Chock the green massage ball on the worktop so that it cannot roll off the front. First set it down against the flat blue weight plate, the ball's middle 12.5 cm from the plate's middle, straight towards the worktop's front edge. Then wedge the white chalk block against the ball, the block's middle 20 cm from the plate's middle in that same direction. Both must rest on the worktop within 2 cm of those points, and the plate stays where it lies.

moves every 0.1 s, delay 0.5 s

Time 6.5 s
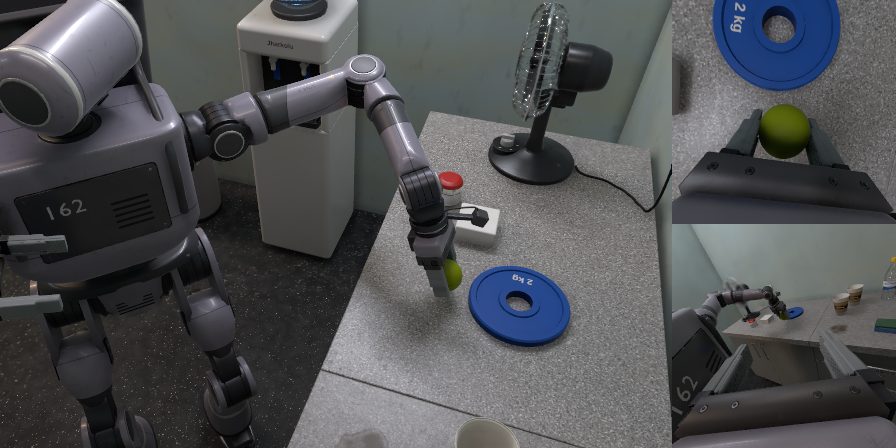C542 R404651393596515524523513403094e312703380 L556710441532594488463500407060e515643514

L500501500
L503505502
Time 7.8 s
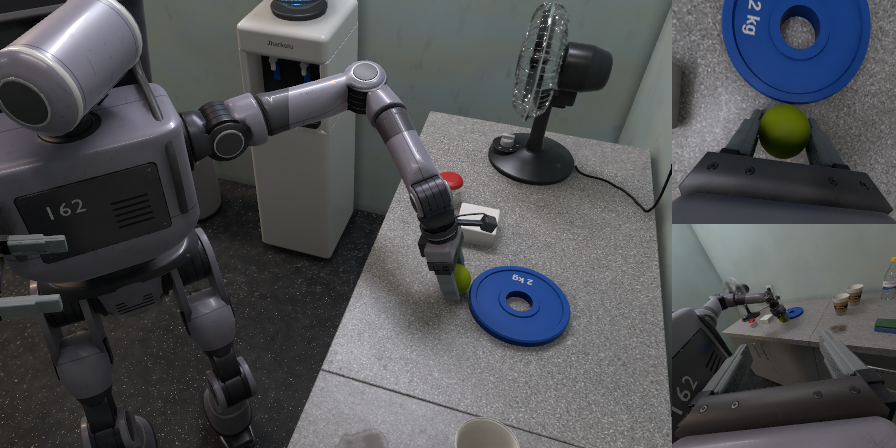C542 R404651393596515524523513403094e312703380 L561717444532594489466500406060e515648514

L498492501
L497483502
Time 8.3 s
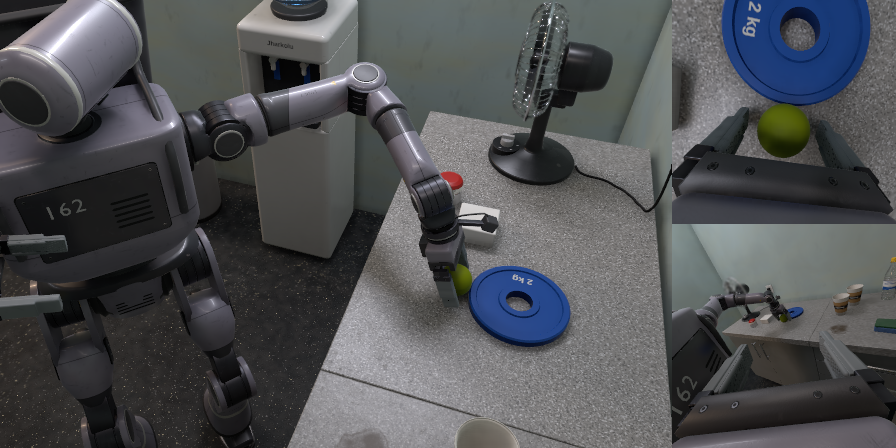C542 R404651393596515524523513403094e312703380 L561717444532594489465500406094e515648514

L508474536
L513486543501499501500
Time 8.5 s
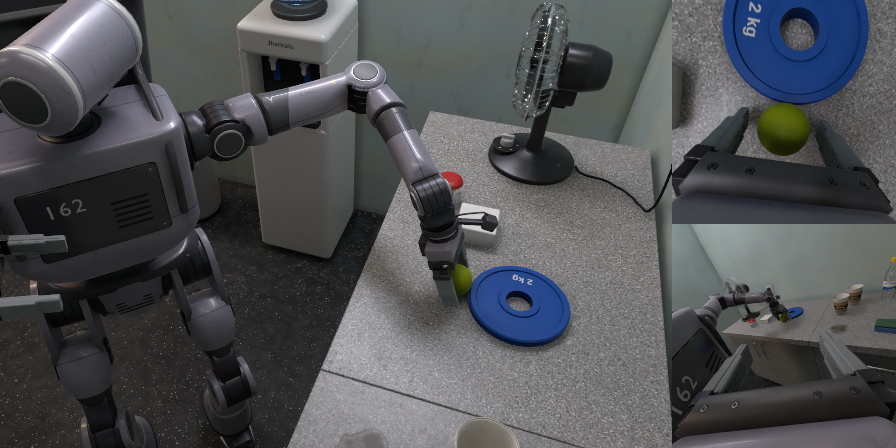C542 R404651393596515524523513403094e312703380 L561716444532594489466500406094e515646514

L517494546
L519499547500499500500
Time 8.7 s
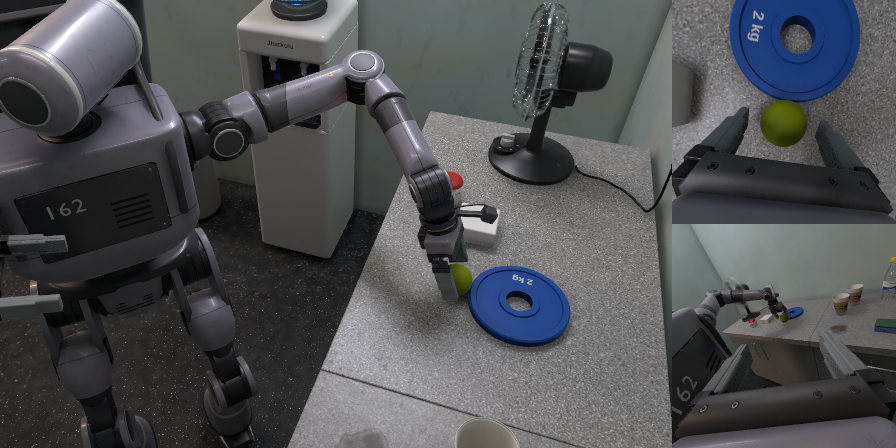C542 R404651393596515524523513403094e312703380 L560710445532594488466500406094e514640515

L519500547500499500500
L518501544501499500500
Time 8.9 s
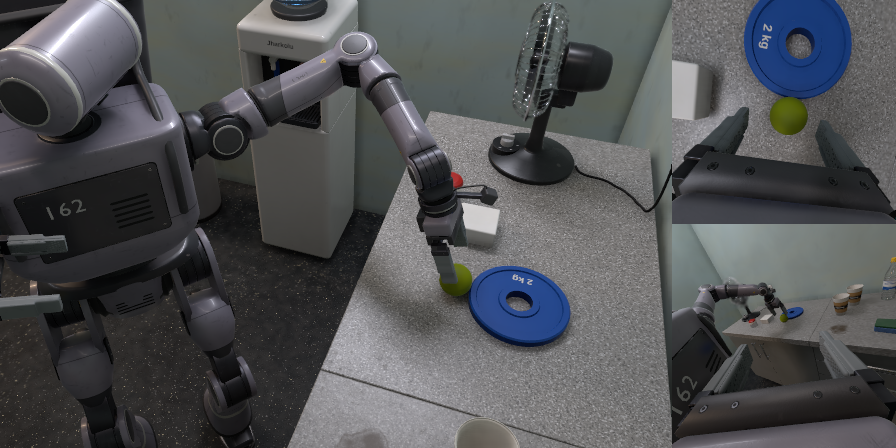C542 R404651393596515524523513403094e312703380 L560703448532594488466500406094e510631517

L516501539501499500500
L512500529
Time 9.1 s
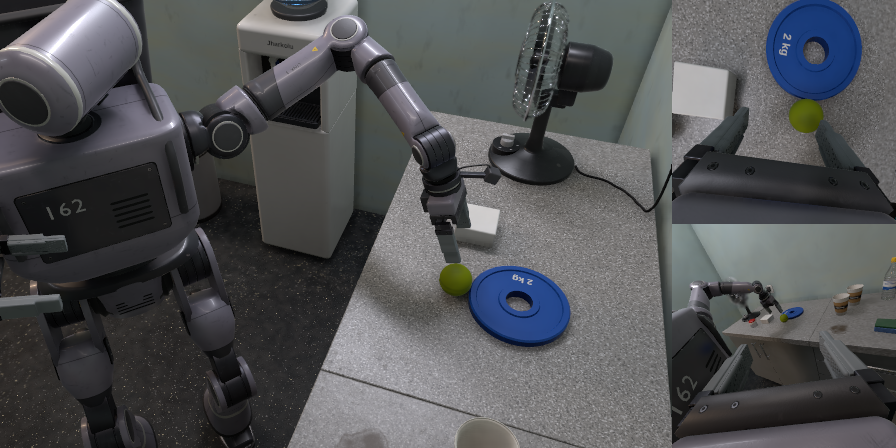C542 R404651393596515524523513403094e312703380 L562698459532594488466500406094e506626521

L507499518
L503500508
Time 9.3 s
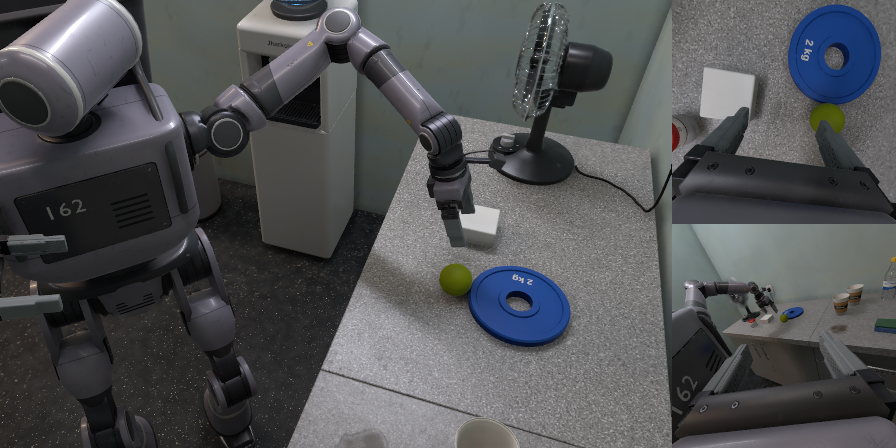C542 R404651393596515524523513403094e312703380 L566698469531594489467500406094e502624525

hold
hold
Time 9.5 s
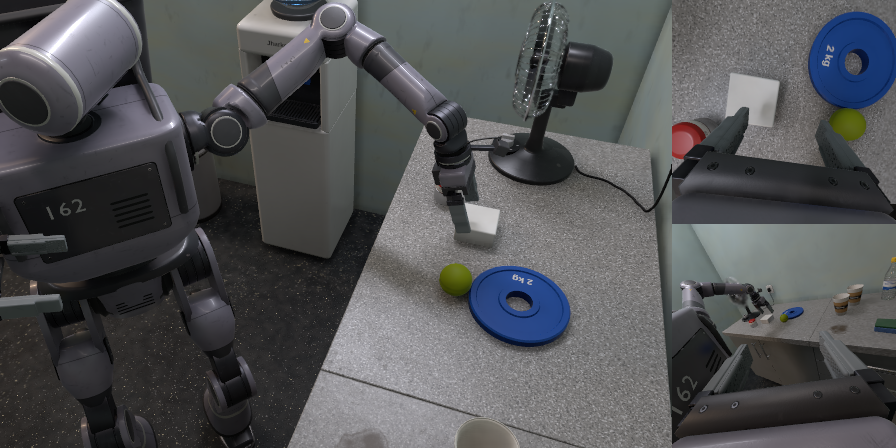C542 R404651393596515524523513403094e312703380 L570698478531594489467500406094e500623528

hold
hold
